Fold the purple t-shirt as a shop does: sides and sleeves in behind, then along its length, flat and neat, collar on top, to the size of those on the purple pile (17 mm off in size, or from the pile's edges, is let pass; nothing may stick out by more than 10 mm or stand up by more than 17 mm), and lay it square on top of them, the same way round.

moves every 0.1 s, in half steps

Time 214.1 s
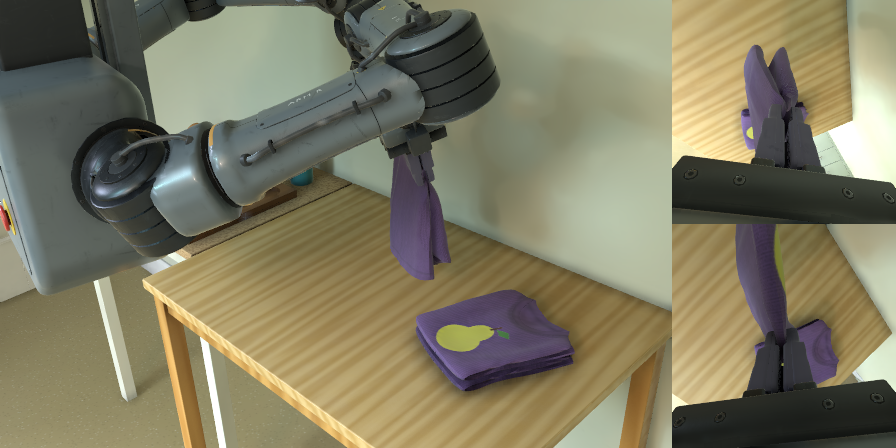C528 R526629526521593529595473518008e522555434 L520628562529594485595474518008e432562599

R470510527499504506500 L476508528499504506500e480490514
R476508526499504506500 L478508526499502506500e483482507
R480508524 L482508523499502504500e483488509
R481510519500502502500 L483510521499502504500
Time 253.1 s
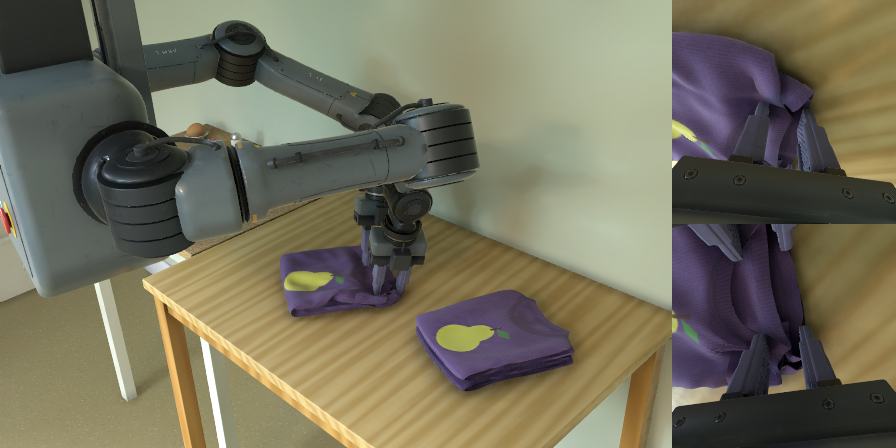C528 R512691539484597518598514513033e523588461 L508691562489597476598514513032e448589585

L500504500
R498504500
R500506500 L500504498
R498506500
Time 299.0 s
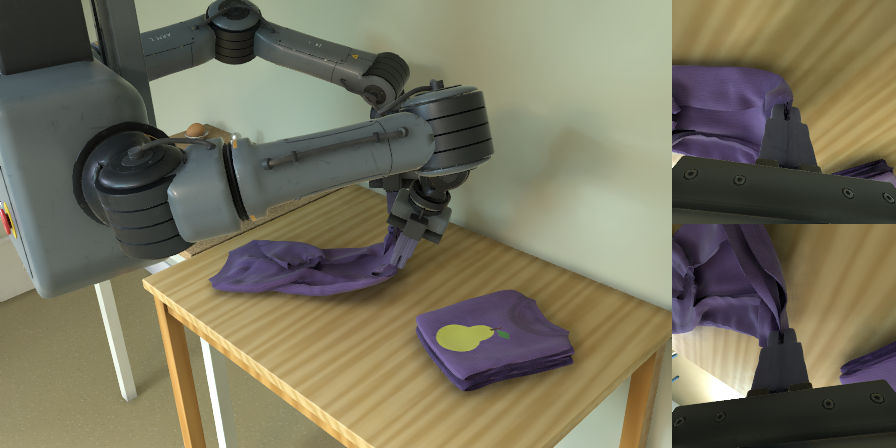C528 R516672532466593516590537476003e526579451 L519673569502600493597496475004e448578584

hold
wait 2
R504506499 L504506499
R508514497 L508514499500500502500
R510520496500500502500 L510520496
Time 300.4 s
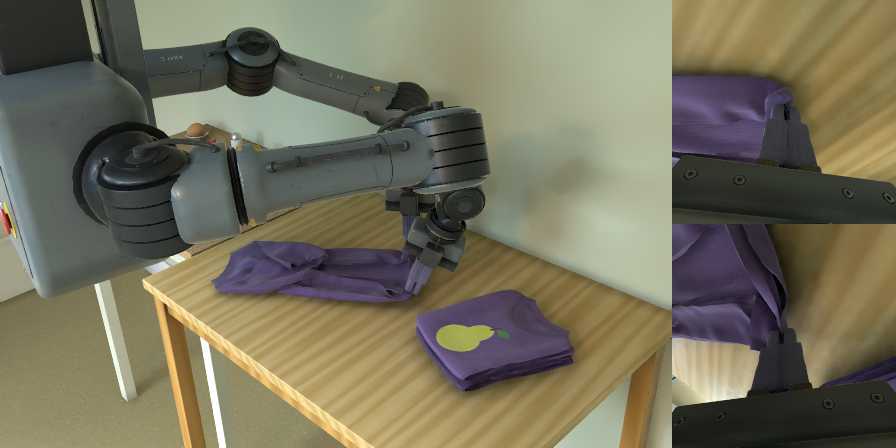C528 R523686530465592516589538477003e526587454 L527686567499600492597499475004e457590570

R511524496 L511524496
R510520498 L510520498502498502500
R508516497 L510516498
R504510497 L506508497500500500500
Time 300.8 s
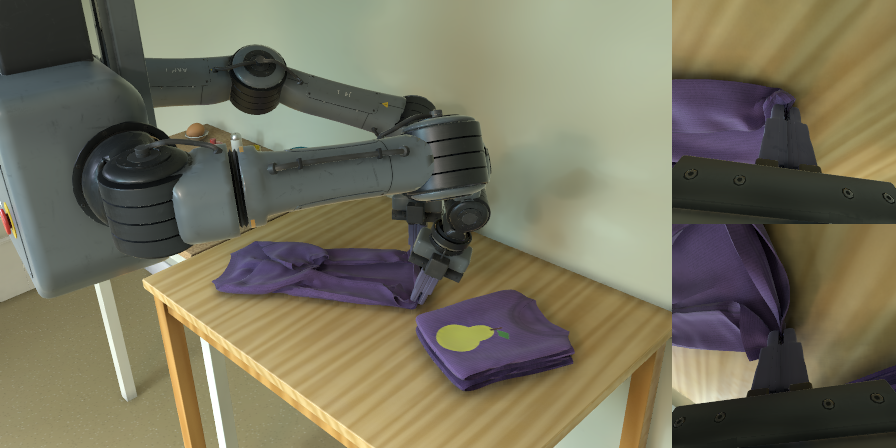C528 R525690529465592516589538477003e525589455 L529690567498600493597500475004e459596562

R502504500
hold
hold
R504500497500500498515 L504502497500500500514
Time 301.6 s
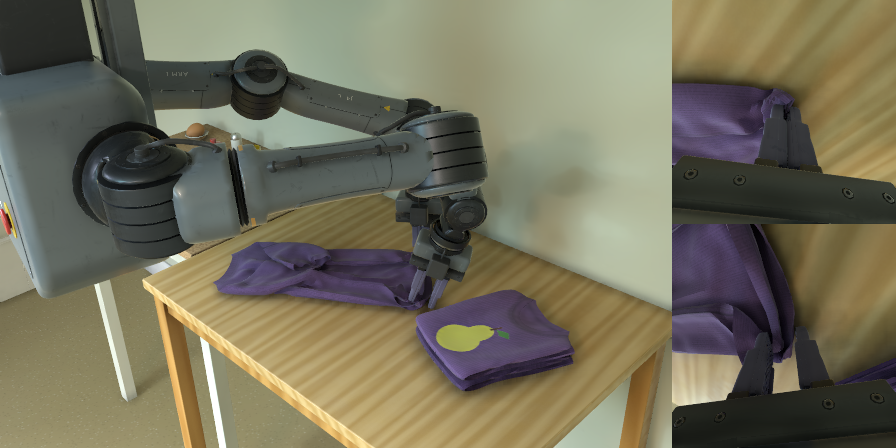C528 R527691529472595514592530476026e525588456 L531691566501600493597498475011e459597561

R510502496494500479500 L513502496496500490500
R510500498497500484500 L514500498499500492500
R508500499498500490500 L514498498499500494500
R508500497499500494500 L513500496499500496500
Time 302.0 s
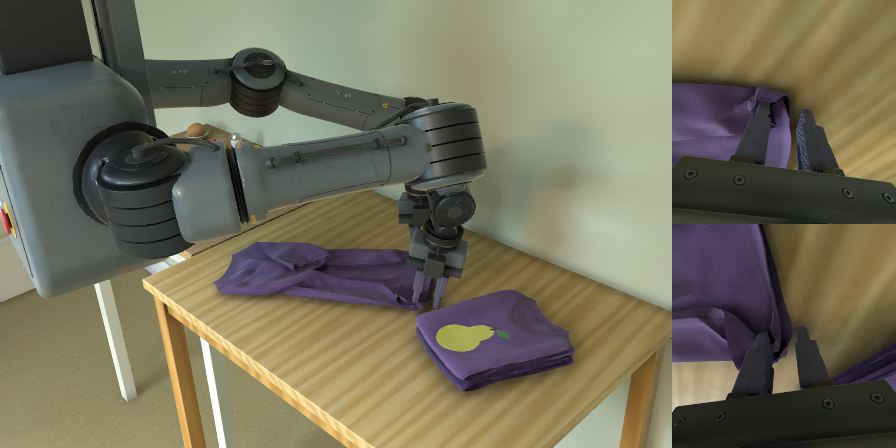C528 R529691528484598511595518476026e525586456 L534691565506599491596492475030e459597563

R508500499499500494500 L512500498499500494500
R508500499497500492500 L513500496499500494500
R508500499497500492500 L516500497499500494500
R510500498499500492500 L515502495497500494500
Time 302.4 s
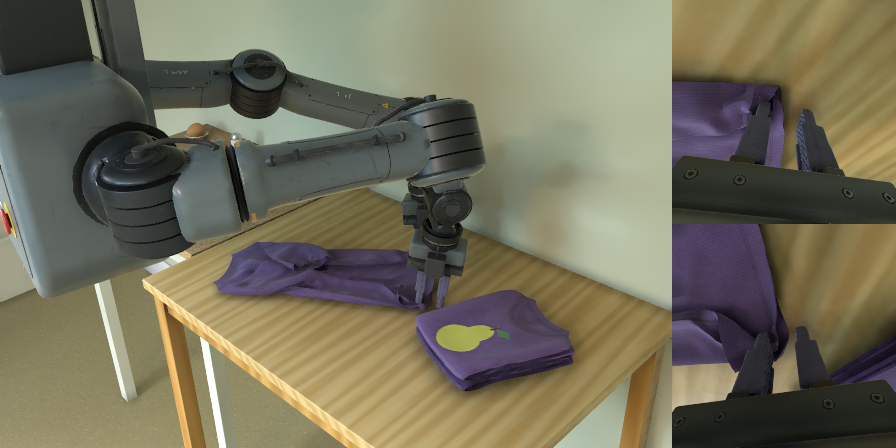C528 R531691528489599510596513475026e525585457 L537691564510599490596488475030e459597563

R510500498498500490500 L515500495497500494500
R510500498498500490500 L519498495499500494500
R512500498499500492500 L521498494499500492500
R512498498497500494500 L523500492499500492500
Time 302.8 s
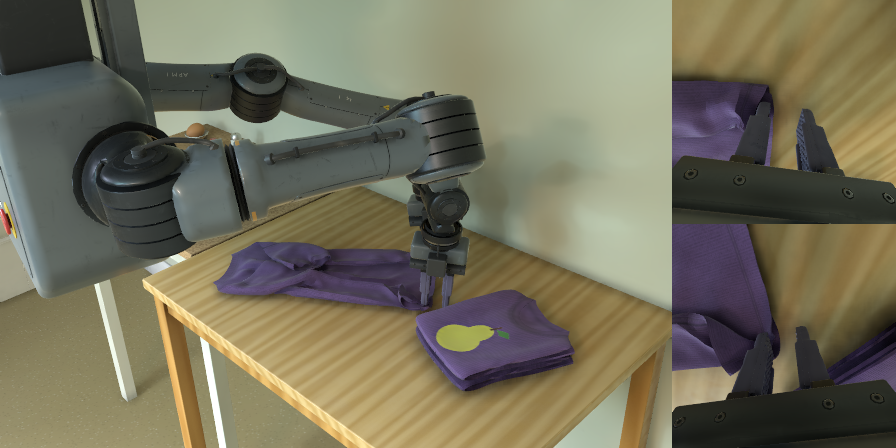C528 R533691527496600509597506475026e524584458 L541691563515598489595483475030e459598562

R512496500497500492500 L524498496499500492500
R512496500499500492500 L521496494499500492500
R510496498499500492500 L516496497499500492500
R506488499499500492500 L508490499497500494500
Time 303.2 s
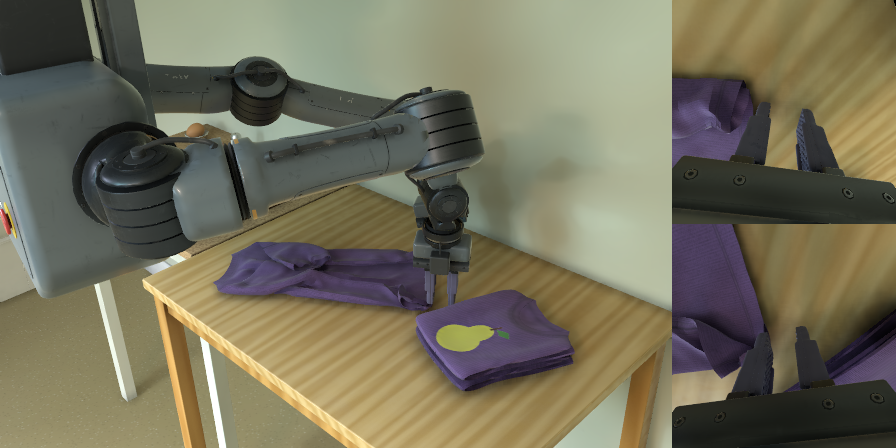C528 R536690527501600507597501475026e524583459 L545690562520597488594477475030e459599561

R500478500499500494500 L505480503497500496500
R498466498497500494500 L501466506499500496500
R495458497497500494500 L497456505499500496500
R492452501499500494500 L493452509
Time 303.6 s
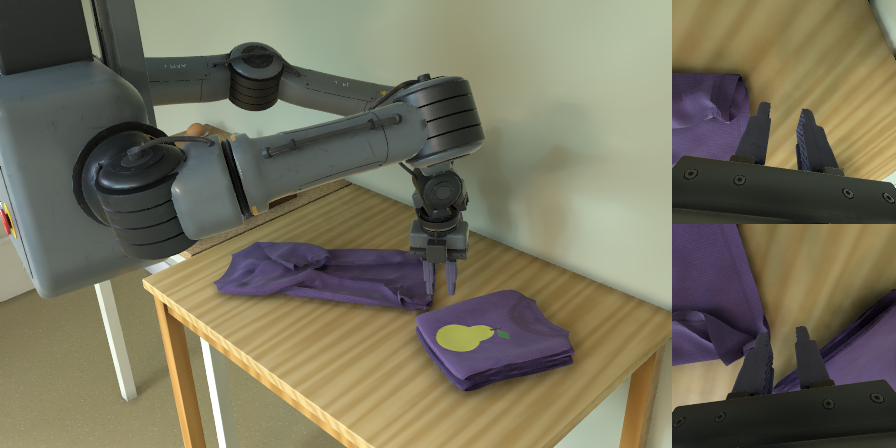C528 R535683527506600506597496475026e524578458 L546684563523596487593474476030e457594568

R492454499499500494500 L493452507500500498500
R489458498 L493456507
R486464500497500496500 L488464510
R482468501497500494500 L484468511
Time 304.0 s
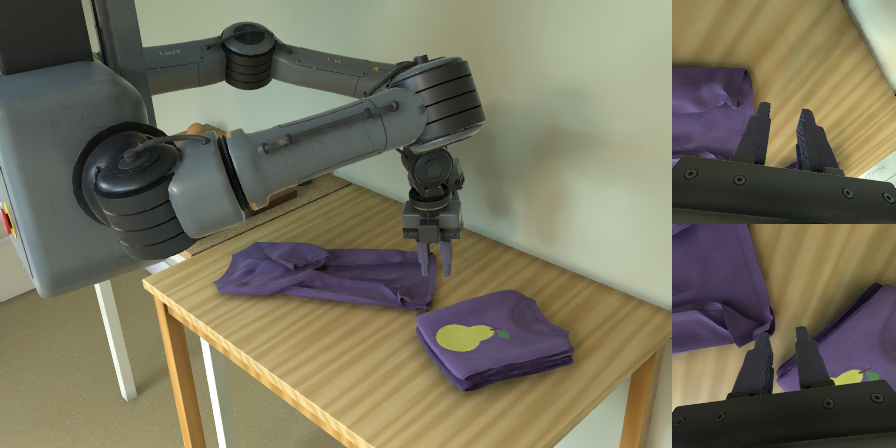C528 R533674526510599505597492475026e523572457 L544674565524596487593473476030e454587575

R478470502499500494500 L480470512502500502500
R475472498499500496500 L478470512
R473472498499500496500 L473472511
R470474501497500496500 L470476513502500502500
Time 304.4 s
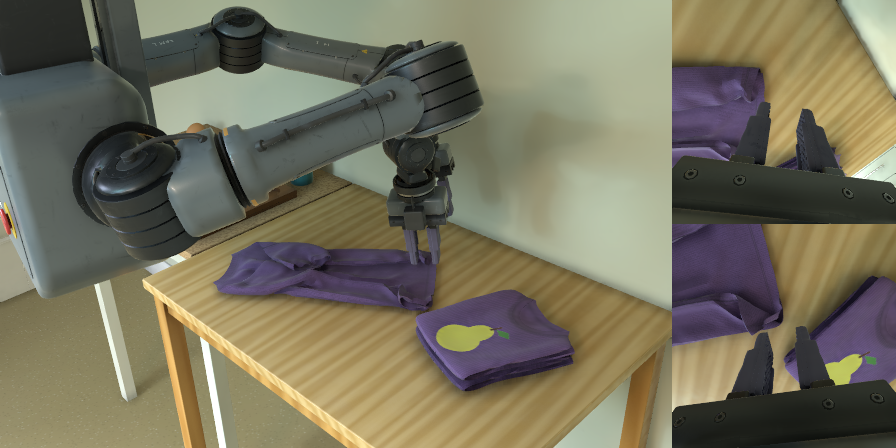C528 R528667526514599504596488475026e522568457 L539667567524596488593474475030e450581582

R468476501497500496500 L470476513
R467478499499500496500e493478505 L470478513
R468480501499500496500e491478510 L470480513500498502500
R468482501 L469482511
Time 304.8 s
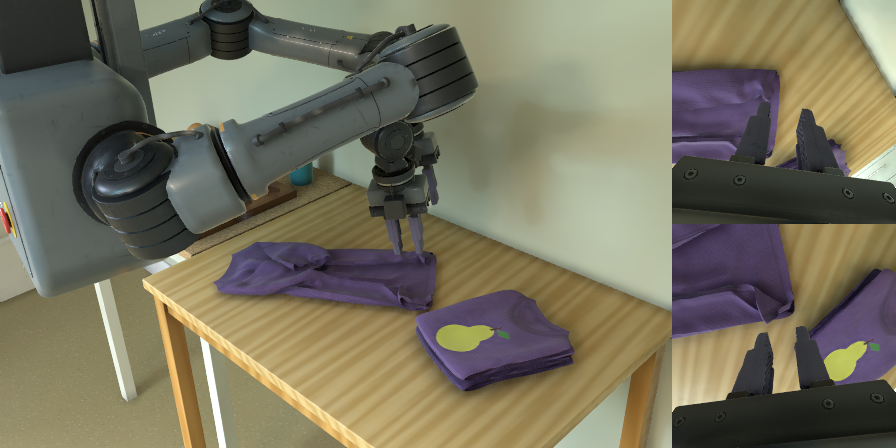C528 R520662527517599503596485475026e521563459 L532663570523597489594475476030e445577589

R470484501500500498500 L469484511502500502500
R469486499499500496500 L470486513
R474488500 L473488511
R484492501 L485492507
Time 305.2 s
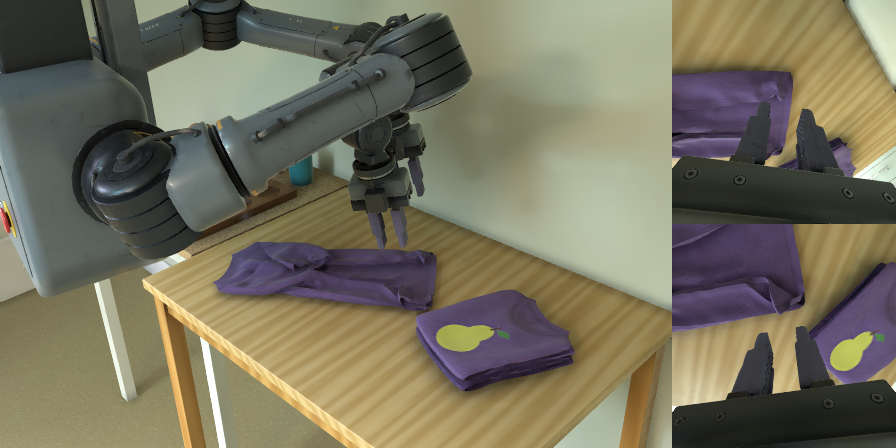C528 R514659527519598503595483475026e519561461 L526659573523597490594476475030e439574595

R496498499498500500500
hold
R500500500
R500500502500502500503 L498502500500500500503
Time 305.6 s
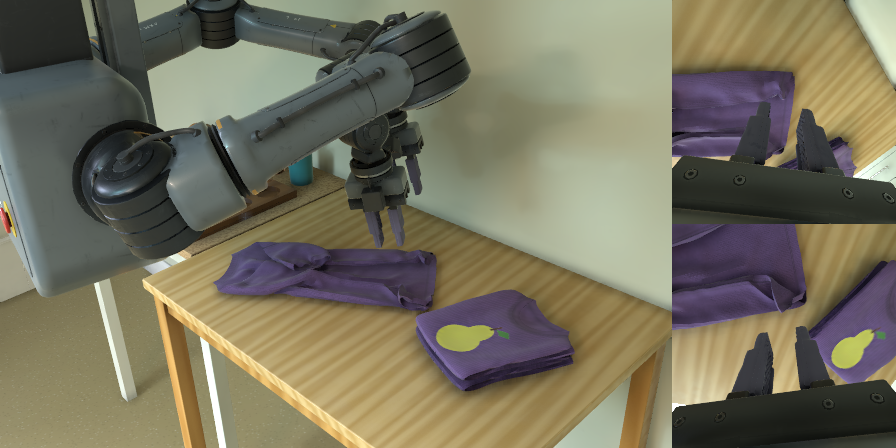C528 R513659527519598502595483476026e519561461 L525659573522597490594476475030e439574595

R503502504500506500500 L488500500500506502500
R503506506502512502506 L478500500502514502506
R506510509502518502500 L472500501504518501500e484488513
R508510509502520502510e494500513 L467502499502518502504e482484513
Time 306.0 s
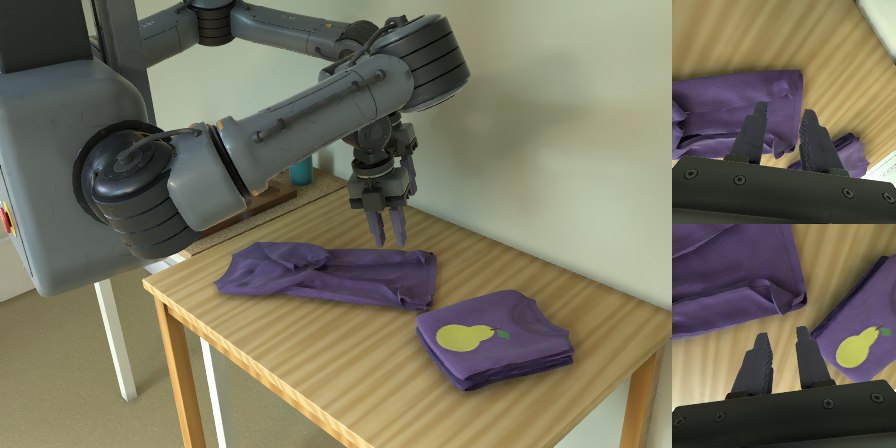C528 R514660528518598502593483467032e519562462 L521659573521597490592477467036e437573597

R508510509502520502500e494498513 L464500500502520502500
R508510511503522504504 L459500499504522501505
R508514511501526504500 L455502500504524501500
R508514513501526504505 L453502498505526503505
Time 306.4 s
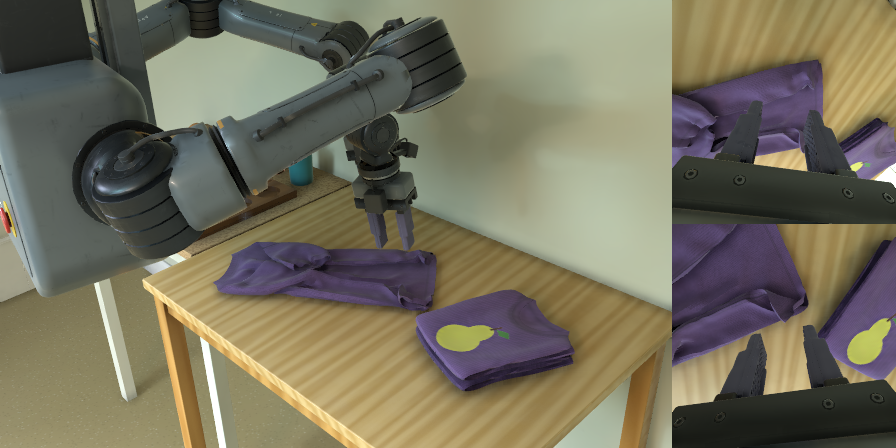C528 R516663530516599500586486451040e518564465 L512659573518598490585479452045e432570601

R511512514503528504500 L449502499505528503500
R510514512502530502505 L447504497505530503505
R511514514502530502500 L443504498505530503500
R511516514503530504506 L440504496505532503506
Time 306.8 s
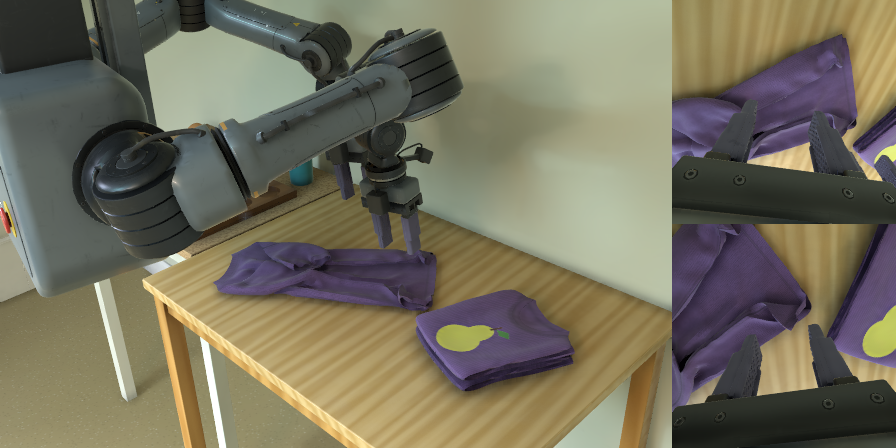C528 R518666533514599498574489433050e518568468 L501660572514599490572483433055e425568605

R511516514503532504500 L438504496505532503500
R511516516503534504505 L436504495505532503506
R511516516505534503500e494510515 L434506495505532503500
R511516516505532503506e491500518 L434508495505534503506
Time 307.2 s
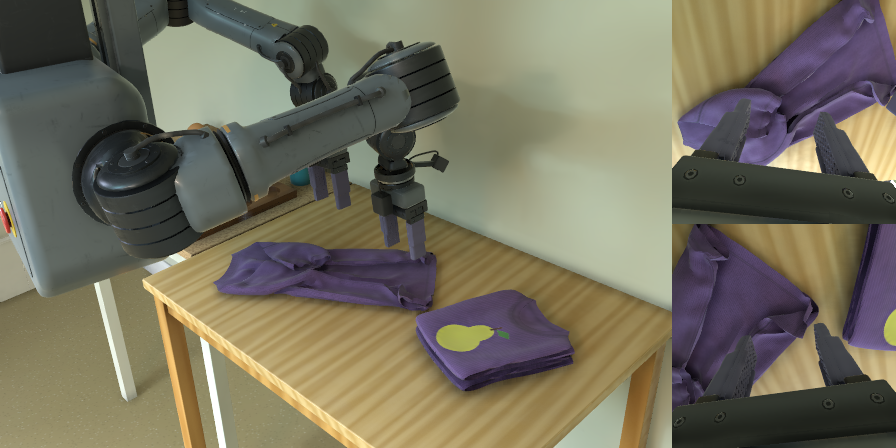C528 R520669537510599497555492417061e518572471 L486661571509599491554487417067e418566609

R513516516503532504500e491502518 L434512495505534503500
R513516516503534504505e495518517 L432516493505532503505
R511516514503534504500 L432520493505532503500
R511516514503532504504 L434522493505532503504e475496510
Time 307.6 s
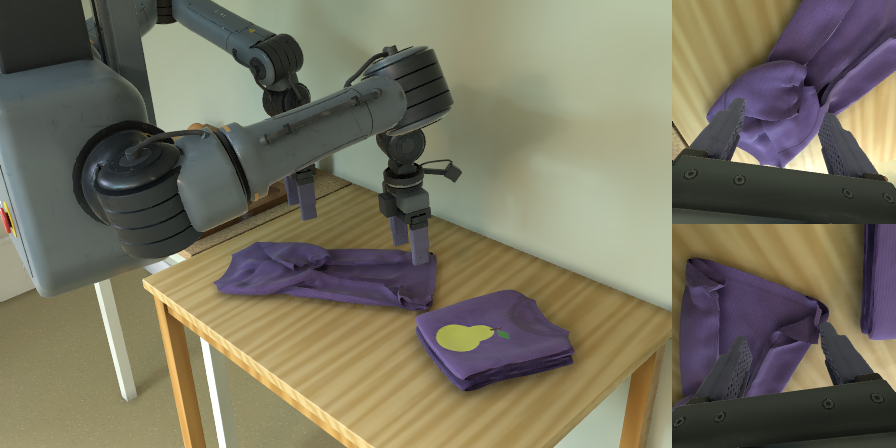C528 R523673540506600497532495405072e516575474 L472664570506600493531491405078e411565613

R511514516503530504500 L434524493505530503500
R509514517502528502500 L436526491505528503500
R511514514502528502500 L438528492504528501500
R510514512503528504500 L440528492504528501500
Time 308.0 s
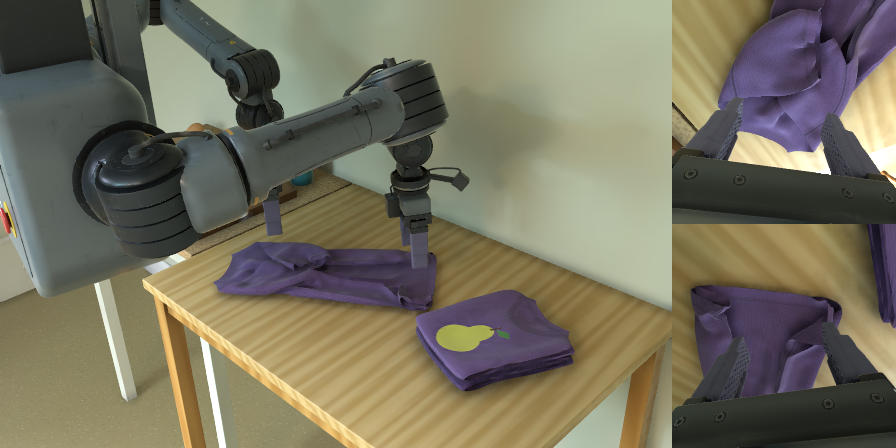C528 R525676544504600498510498401076e515579477 L457670568503600496509495401082e407566615

R508512513503526504500 L444528491505524503500
R508512511502522502500 L446526493503522504500e482530513
R508510511502520502500 L450524494502522502500e480534514
R508510511502520502500 L454524494504520501500
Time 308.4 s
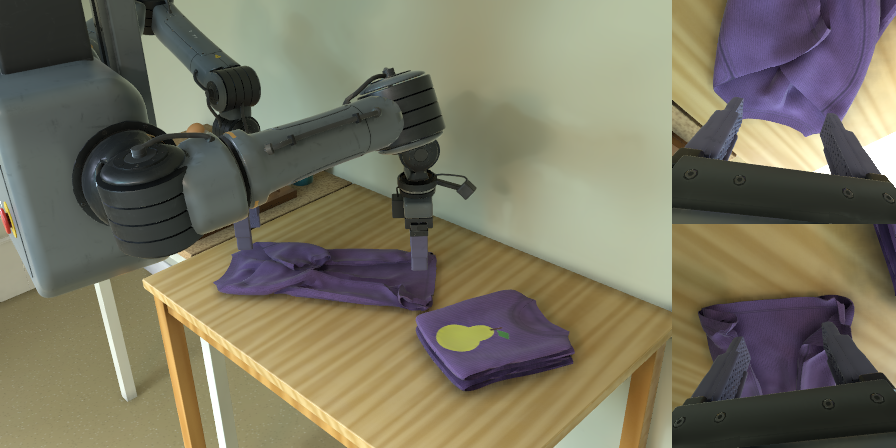C528 R527679546501600499492499400076e515583479 L445676567500600498491498400082e403572617

R508508509502518502500 L458522493504518501500
R505506507500514502500 L465518496502514502500
R503504504500508500500 L479510497
L494504499500502500500
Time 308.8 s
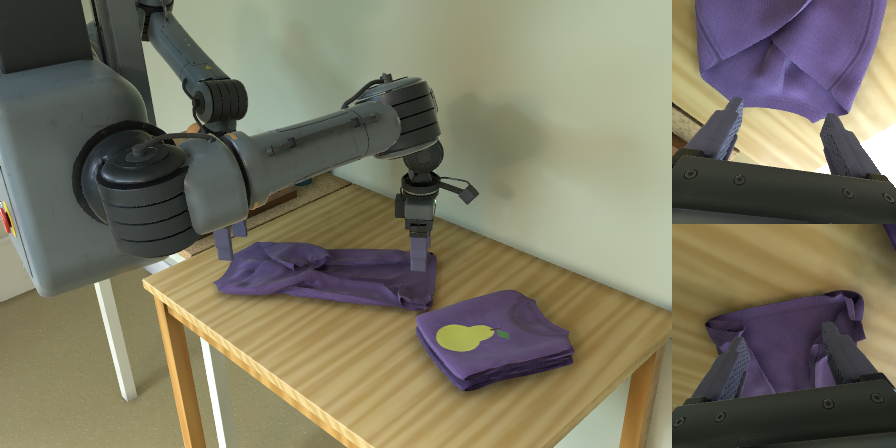C528 R528680548500600500481500402076e514585480 L438680566500600500481500402082e402575618

hold
R500500500
hold
R500506502 L500506502
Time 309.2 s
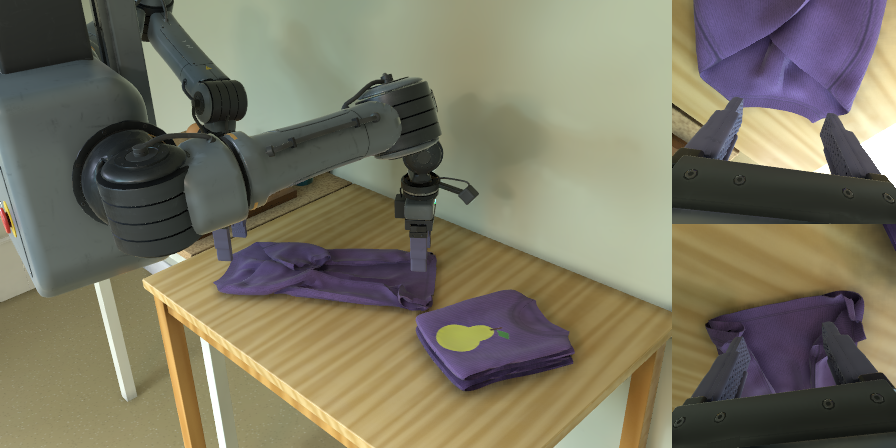C528 R528680548500600500481500402076e514585480 L438680566500600500481500402082e402575618

R502514502 L500512502e498518502
R504520501 L500520502e500528502
R504524501 L500524502e497530505
R504526501 L503528504
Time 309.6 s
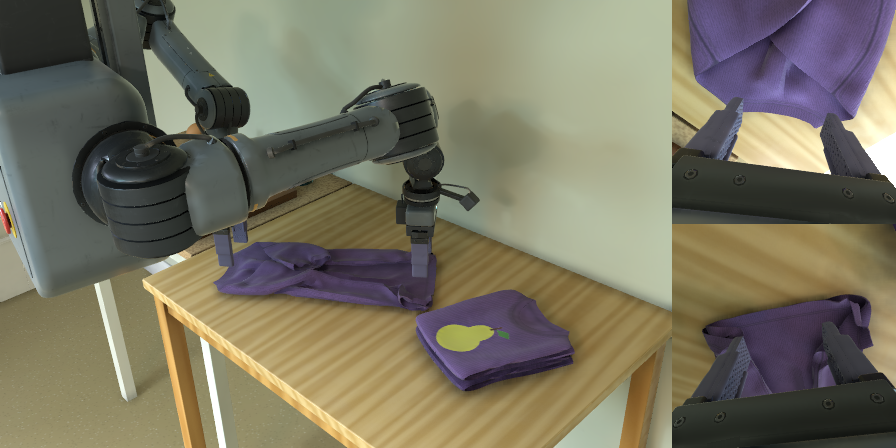C528 R529684548500600500481500402076e513588481 L438684566500600500481500402082e401580619

R504528501500502502500 L501530504
R504528501 L500528502
R504524501 L500526502
R504520501 L500520502
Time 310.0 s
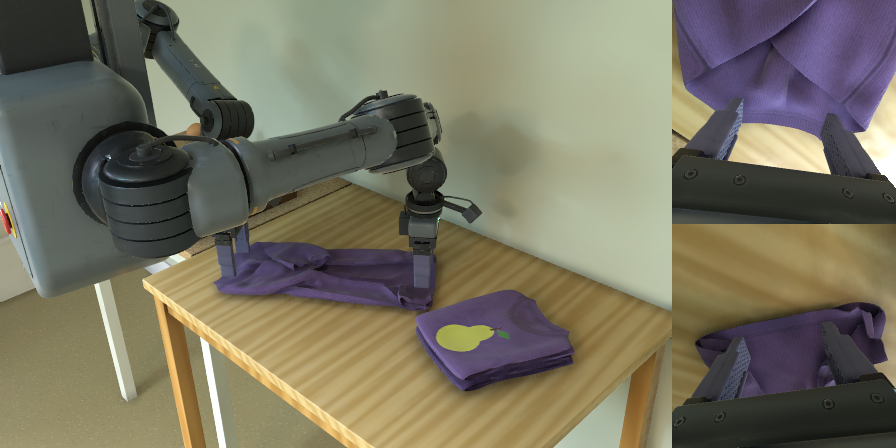C528 R530690548499600500480500402076e512592483 L439690567500600500481500402082e402584619

R504516501 L500516502
L502508502
R500502500
hold
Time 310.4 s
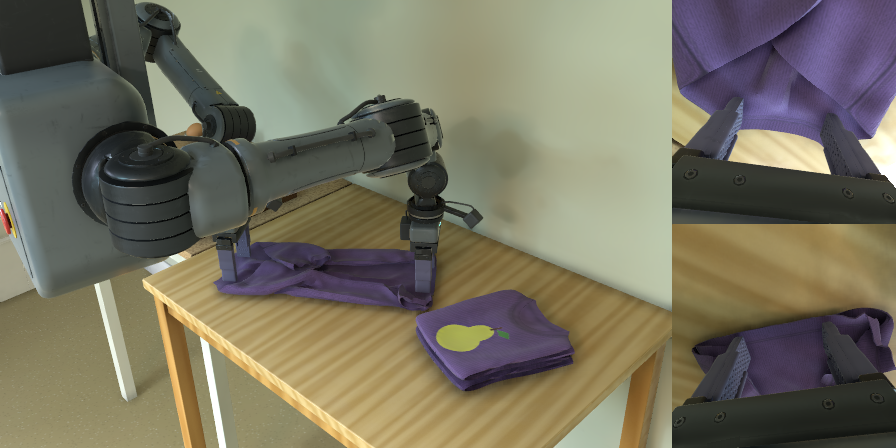C528 R531692549499600500480500402076e511593483 L439692567500600500481500402082e402585619

hold
R500502500
L500502500
R500504500
R498504500 L500502500
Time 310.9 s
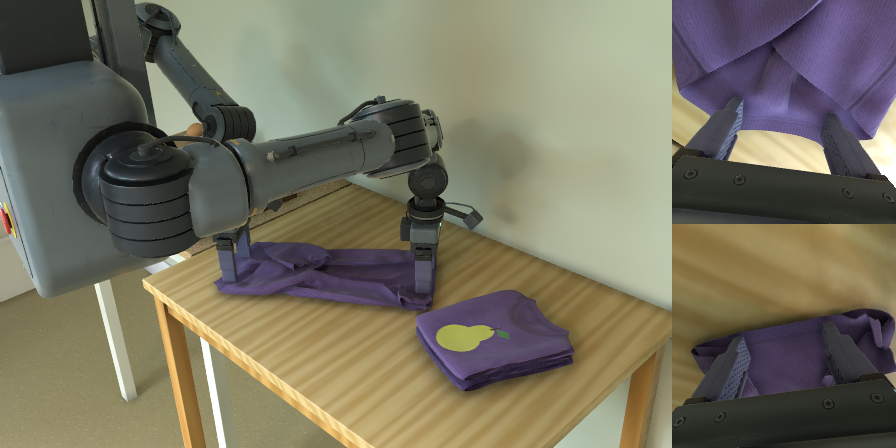C528 R531693548499600500480500402076e511594484 L439692567500600500481500402082e403586619

R498504500 L500502500
R500504500 L500504500
L498504500
R502504500 L496502501
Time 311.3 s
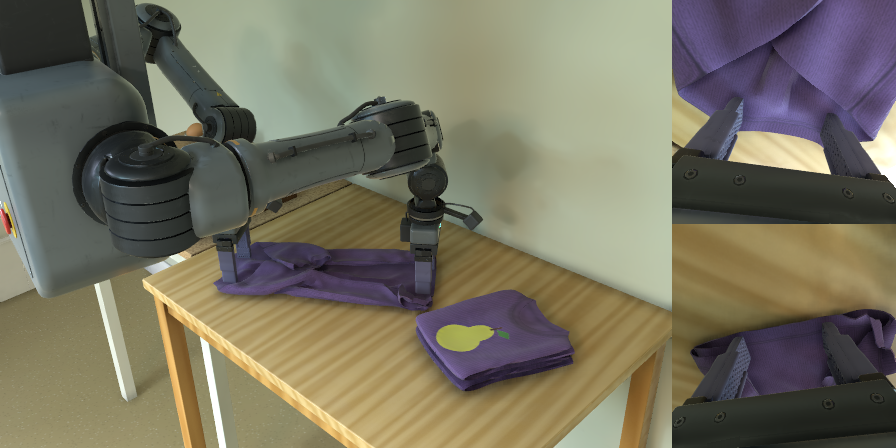C528 R531693549499600500480500402076e511594484 L439693567500600500481500402082e403586619

R504504499 L494502501
R506504497 L494502501
R508504497 L494502499
R508504497 L492502499
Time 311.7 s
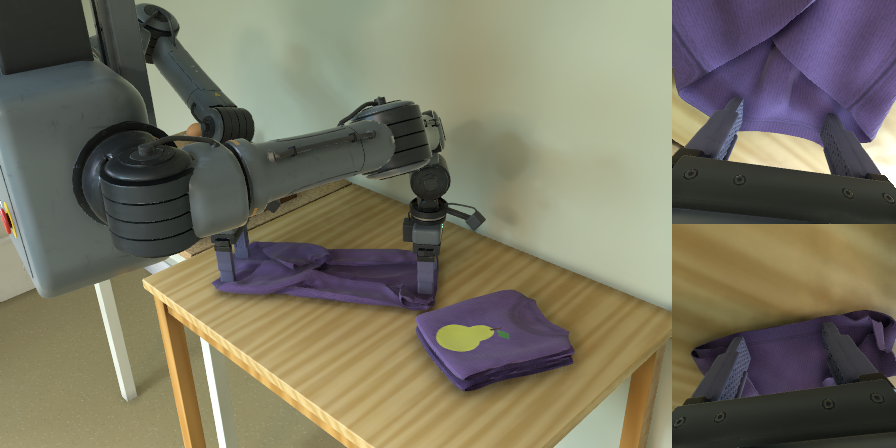C528 R532693549499600500480500402076e511594484 L438693567500600500481500402082e402586619

R508502497 L490502502
R508504497 L490502502
R508504497 L492504501
R506502497 L492502499
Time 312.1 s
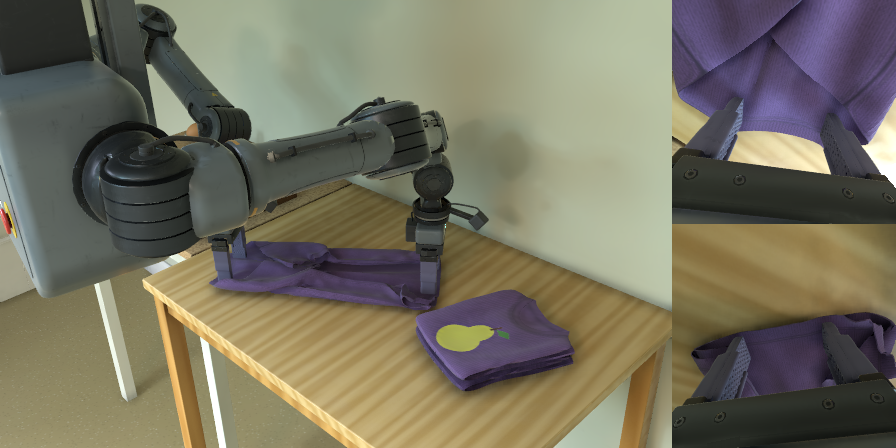C528 R533693548499600500480500402076e511594484 L436693568500600500481500402082e400586620

R508502497 L492502499
R508504497 L494504501
L494504501
hold
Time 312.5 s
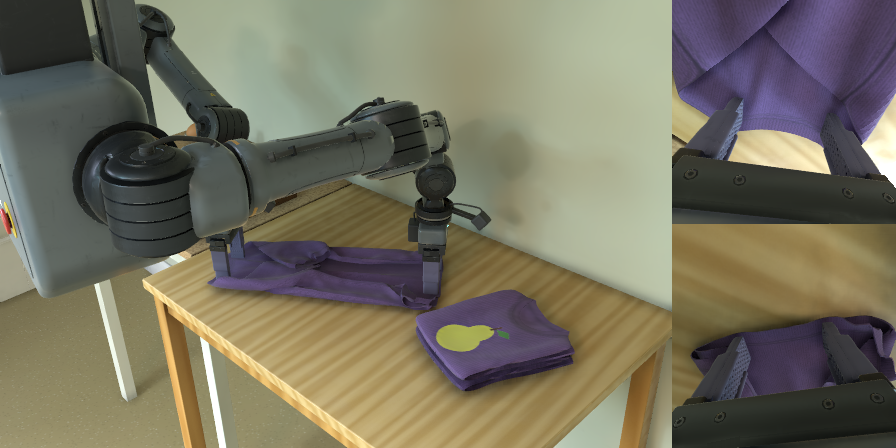C528 R534693548499600500481500402076e511594484 L435693568500600500481500402082e399586620

hold
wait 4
R501498496 L498498500
R499492496 L498494500e494506503
R500486498 L500490498e490512504
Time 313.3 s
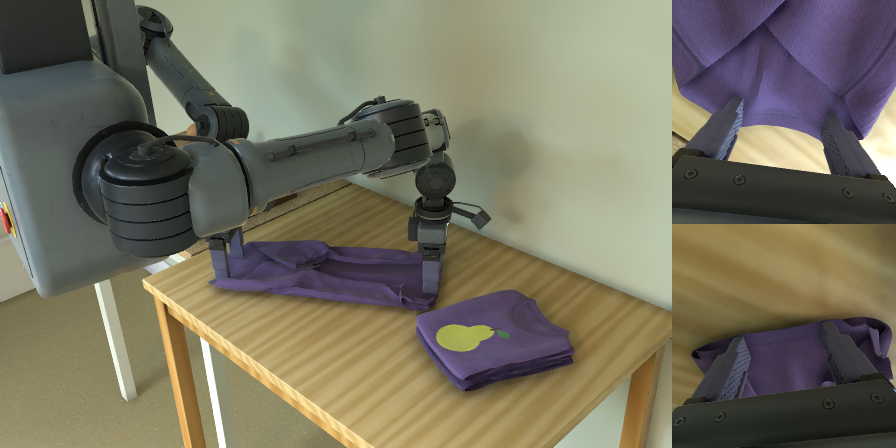C528 R534692548499600500480500402076e511594483 L435692568500600500481500402082e398587620

R498482500 L500486500e492504503
R498482500 L502482500e498494502
R498480502 L504478499e500488500
R500480502 L506476499
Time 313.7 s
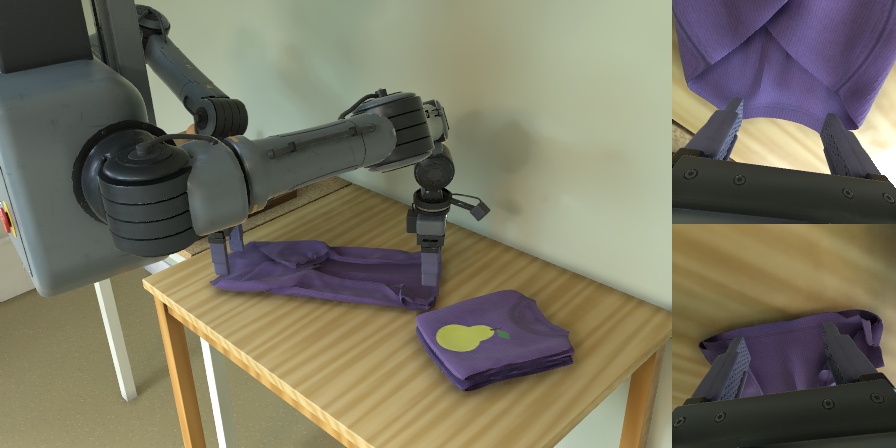C528 R533688548500600500480500402076e512591483 L436688567500600500481500402082e397586620

R500478500500500500495 L508472501500500500495
R498476500 L514464500
R498476502 L520458497
R501474504500498498500 L528456497
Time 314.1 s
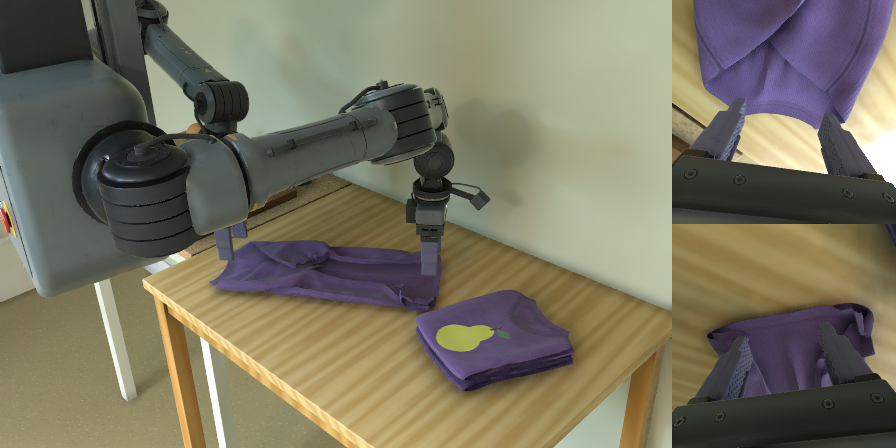C528 R533682548500600500480500402071e513588482 L439680567500600500481500402077e398582620

R501476504500498498495 L532456497500500500495
R501478504 L536460496
R501480506500500500495 L538468496500502502495
R501484506 L538476498
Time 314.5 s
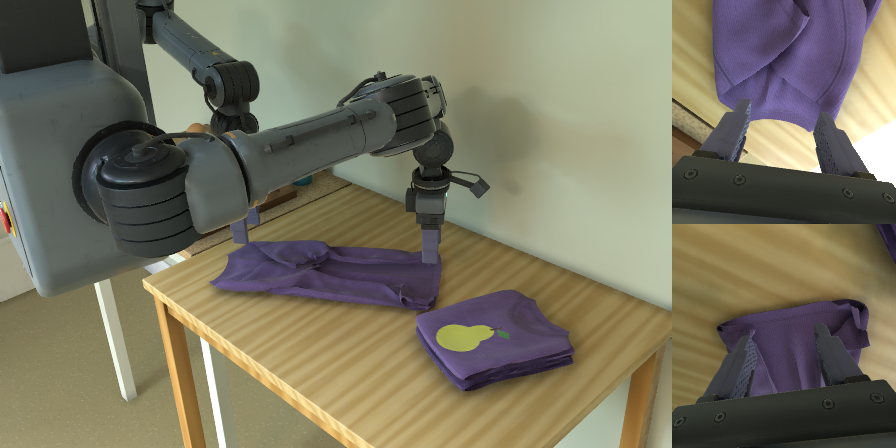C528 R534678549501600500481500402061e512585483 L447671566499600500480500402067e403576618

R499488504498500500495 L540482497500500500495e527482489
R499490504 L544486495e530472487
R501490506500500500495 L546486496500500500495e533466482
R501492504 L546488496e535474480
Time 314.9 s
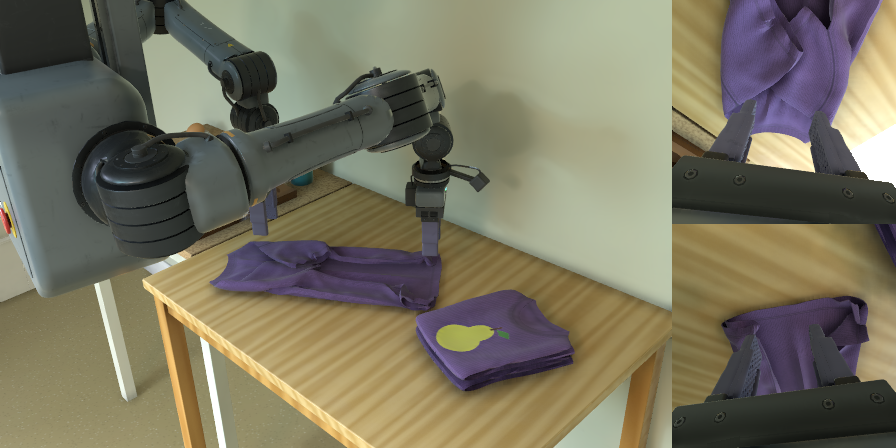C528 R534675550501600499481500402051e511584484 L457668566499600500480500402057e410571615

R499494504500500500495 L546492496500500500495
R499494504 L546494496
R499496504 L544496497500500500495
R501498504 L540496497
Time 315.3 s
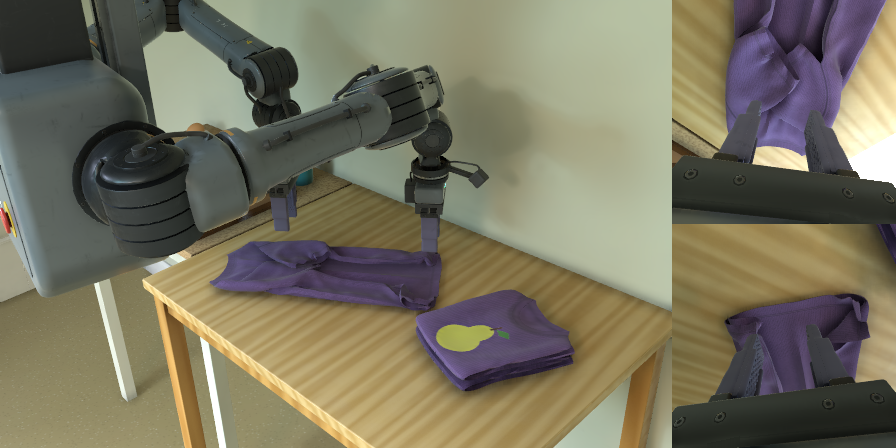C528 R533674551501600499481499402046e510583485 L467667565499600500480500402047e417569611

R501498504 L536498496
L522500498
hold
hold
hold
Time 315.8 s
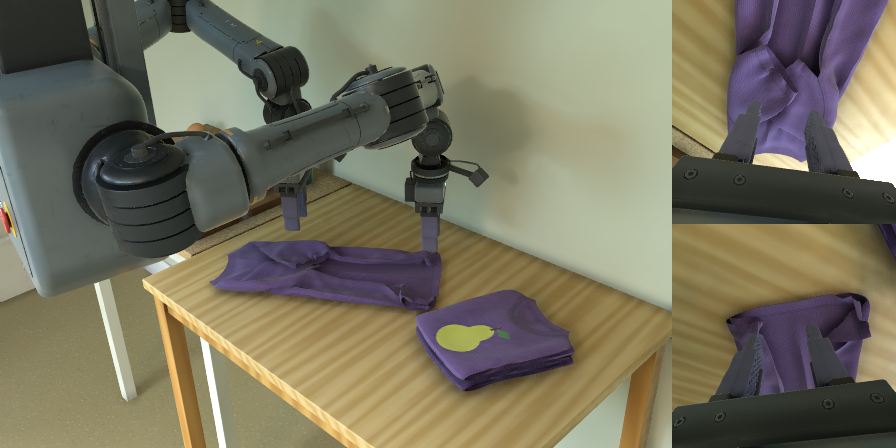C528 R533674552500600499481499402046e510583486 L470667564499600500480500402047e420569609

R494500491500512500500 L500504498
R487500482500522500497e520494474 L500506498500498500500
R486502476500528500500e521484470 L497508496
R486502476500530500500e519482470 L497508496500498500497
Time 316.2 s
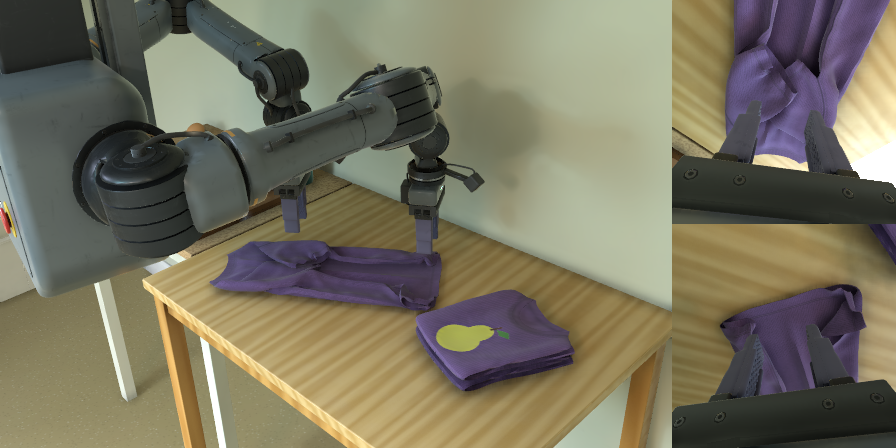C528 R531674549501600500468500405046e513582481 L470668564499600500481500402047e421570609

R483502474500530502500e521492468 L497510496500498498497
R483502474500530502500e519498468 L497512496
R485504474500532500500 L499512496500498500500
R486506476500534500497 L497512496
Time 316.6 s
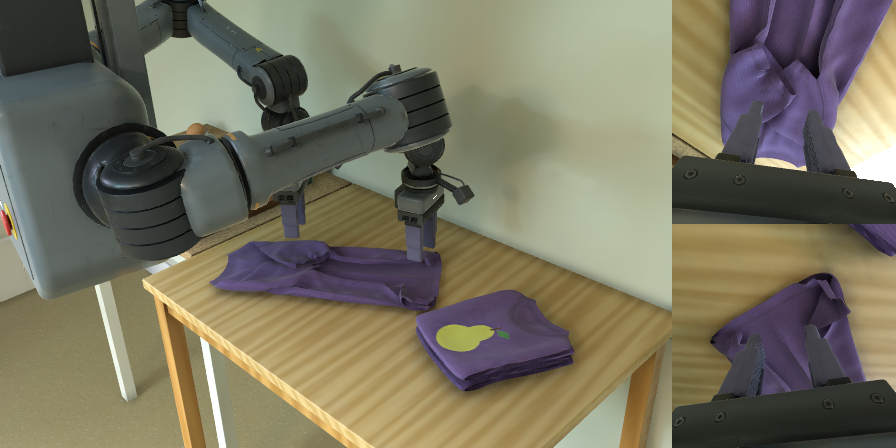C528 R528675543500600500446500416043e517581475 L470671563500600500483500402044e421572609

R486504476500534500500e512498478 L499510496500498500500
R486506476500534500500e509494482 L497514496500498500500
R486506478500536500500e510492478 L497514496500498500500
R486510476500536502500e507492483 L497514496500496500497
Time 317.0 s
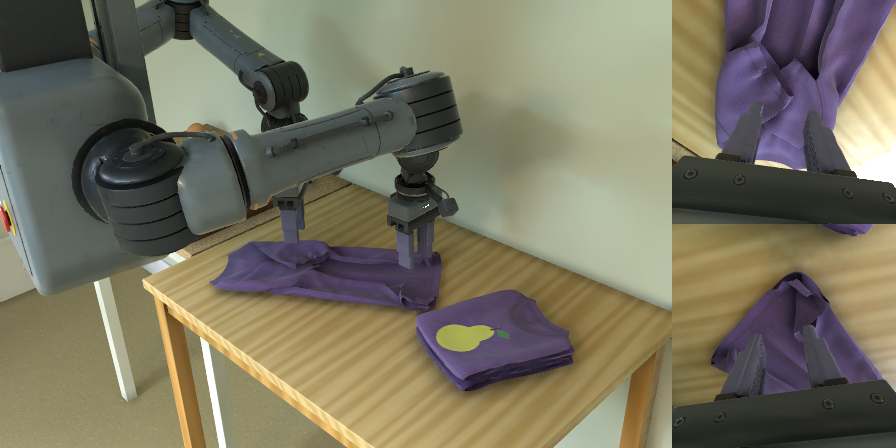C528 R525676538501600500425500433040e520580470 L469673562500600500484500401044e422573609

R486508478500536502500e507496483 L497514496
R487506482500538500496 L499514496500498500500
R489510482500538500500 L497516496500498500500
R489510482500538500495 L498516498500498498500
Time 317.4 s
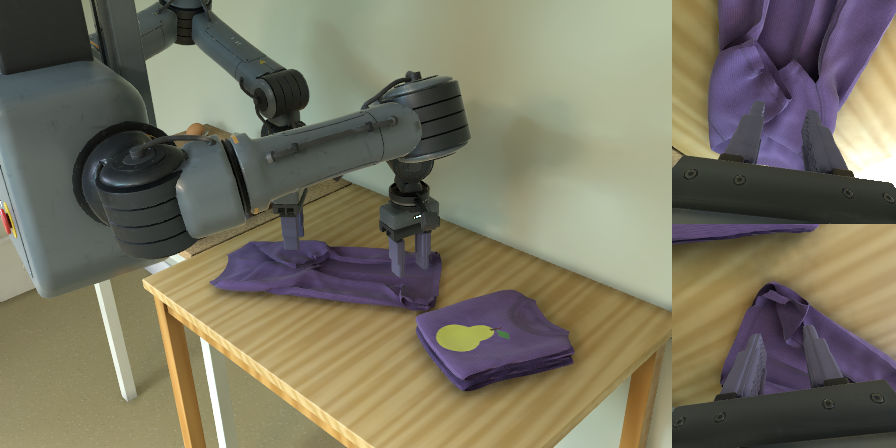C528 R522678533500600500410500457040e522581465 L469676561499600500486500401041e423575609

R491510483500538500500 L500516498500496498500
R492510487500538500500e506504487 L500516498500496500497
R494510489500538502500e503502491 L500516498
R494510491500538500497e503508493 L500516500502498500500e508504497
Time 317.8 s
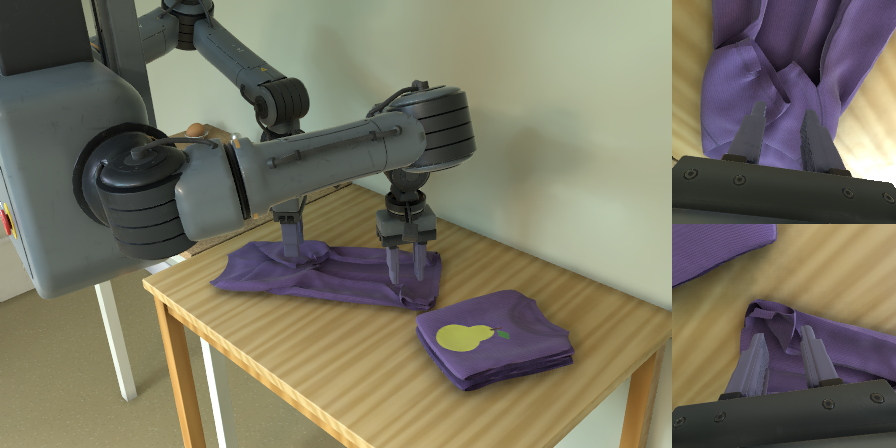C528 R520680530500600500401500485035e523583462 L469680561500600500488500401038e423578609

R495512493500538500500e501514496 L500514500
R497512496500536500500 L500514500500498500500
R499512496500532500500 L498518500
R500510498500526500500 L500514500
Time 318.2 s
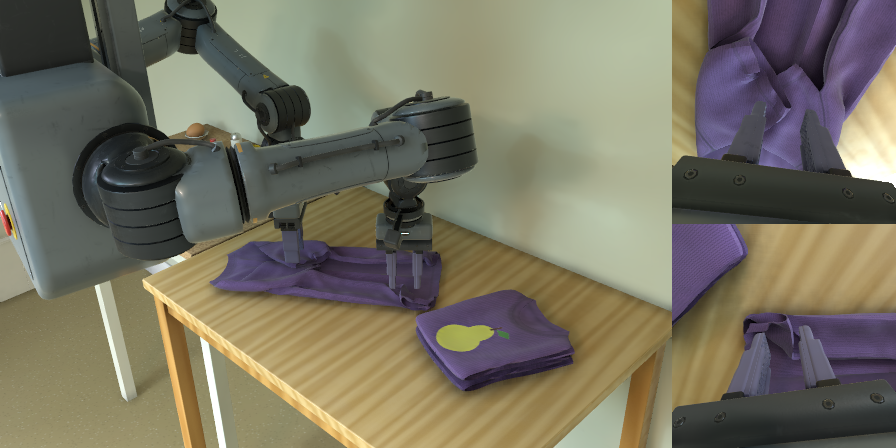C528 R519683529500600500401500513032e523586461 L468683561500600500490500401038e424580608

R500512498500514500500 L500514500
R498512500 L500514500
R498514500 L500514500
R500516500500500500500 L500512500
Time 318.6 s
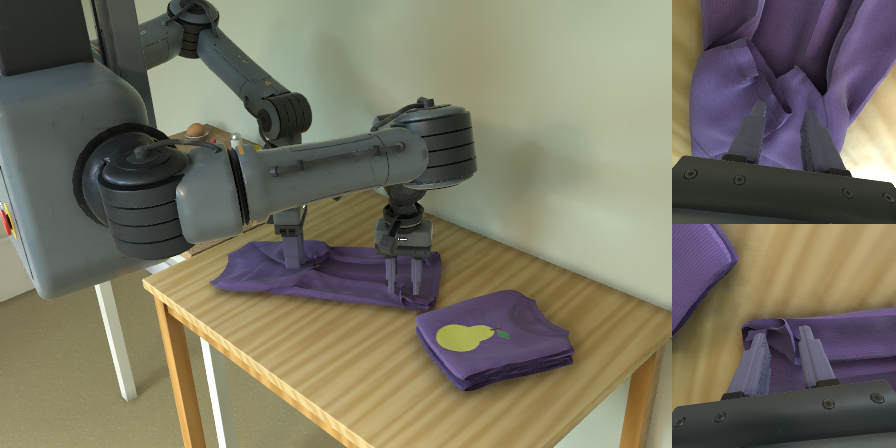C528 R519685529500600500402500519032e523588461 L469687561500600500490500401038e425582608

R500516500 L500512500
R500516500 L500512500
R500516500 L500510500
R500514500 L500508500500500500497
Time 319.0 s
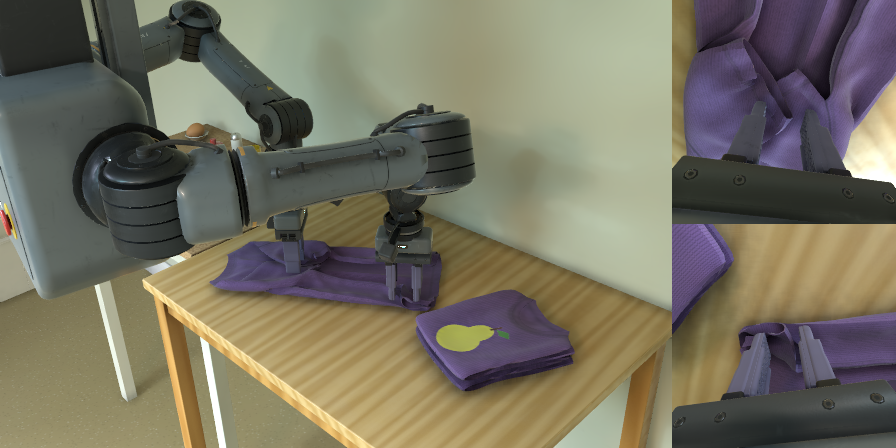C528 R519689529500600500402500519032e523590462 L469689561500600500490500401038e425583608

R500508500 L500506500
hold
R500500500500500500497
R500500500500500500508 L500500500500500500496
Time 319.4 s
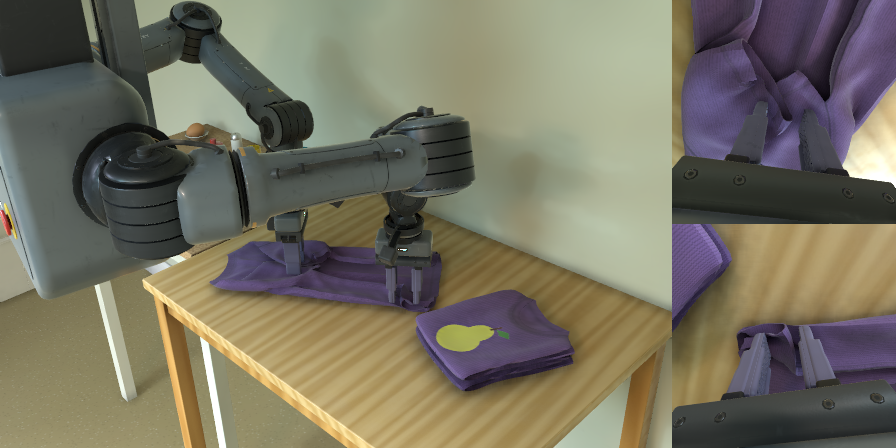C528 R519690529500600500402500519032e523591462 L469690561500600500490500401035e425584608

hold
L500500500500500500503
hold
hold
